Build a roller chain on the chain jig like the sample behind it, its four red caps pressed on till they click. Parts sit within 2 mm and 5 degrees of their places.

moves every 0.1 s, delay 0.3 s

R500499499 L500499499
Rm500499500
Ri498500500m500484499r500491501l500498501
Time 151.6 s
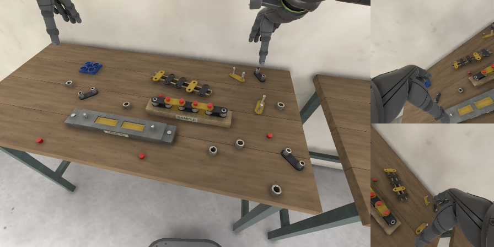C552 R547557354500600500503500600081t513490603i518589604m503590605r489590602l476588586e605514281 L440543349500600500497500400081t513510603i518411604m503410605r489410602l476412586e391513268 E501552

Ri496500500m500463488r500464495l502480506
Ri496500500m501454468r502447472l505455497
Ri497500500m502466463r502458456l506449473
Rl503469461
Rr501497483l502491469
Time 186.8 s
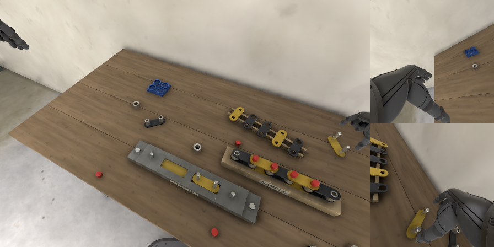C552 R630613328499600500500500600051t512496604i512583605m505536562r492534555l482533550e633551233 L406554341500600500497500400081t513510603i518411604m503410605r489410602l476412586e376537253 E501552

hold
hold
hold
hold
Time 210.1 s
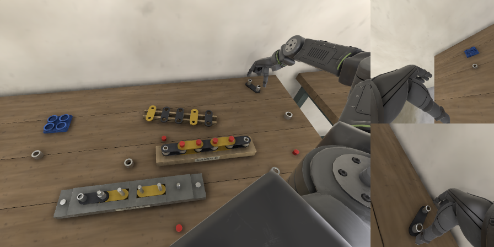C551 R579619408500600500444500583054t513494604i512585605m505536562r492534555l482532550e599554319 L362555266500600500554500416081t513510603i518411604m503410605r489410602l476412586e386538177 E467551

R499499499
R498498498
hold
hold
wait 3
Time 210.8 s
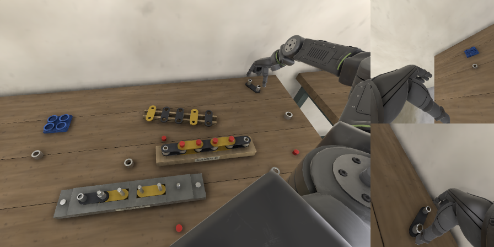C551 R579619407500600500444500583054t513494604i512585605m505536562r492534555l482532550e599554318 L362555266500600500554500416081t513510603i518411604m503410605r489410602l476412586e386538177 E467551

hold
R500508499
R500515499
R500519499
R500516499
R501510499
hold
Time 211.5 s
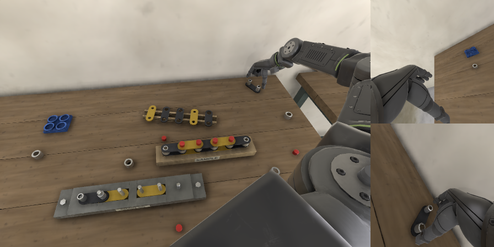C551 R579623407500600500444500583054t513494604i512585605m505536562r492534555l482532550e598555319 L362555266500600500554500416081t513510603i518411604m503410605r489410602l476412586e386538177 E467551

hold
hold
Rt500504500i501498500
Rt500506500i501496500
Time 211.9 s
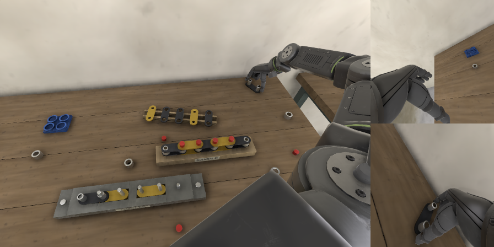C551 R579625407500600500444500583054t513494604i512585605m505536562r492534555l482532550e598556320 L362555266500600500554500416081t513510603i518411604m503410605r489410602l476412586e386538177 E467551

Ri500496500
Rt500505500i500496500
Rt500505500i500495500
Rt500505500
Rt500503500i500498500
Rt500507501i500494501m500500499r500500499l501501499
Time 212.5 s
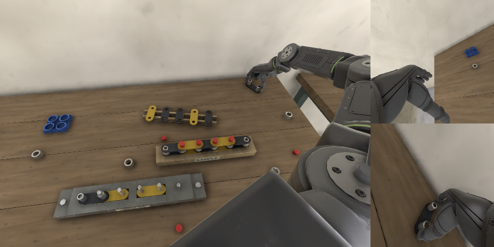C551 R579626407500600500444500583044t513501604i513578605m505536562r492534555l482532550e598556320 L362555266500600500554500416081t513510603i518411604m503410605r489410602l476412586e387538177 E467551

Rt500511501i500489501m500500497r500500497l501500498
Rl501500498
R500497499t500511500i501489501m500500497l501500498
R500491499m500500497r500500498l501500498
R500483499r500500498l500500498
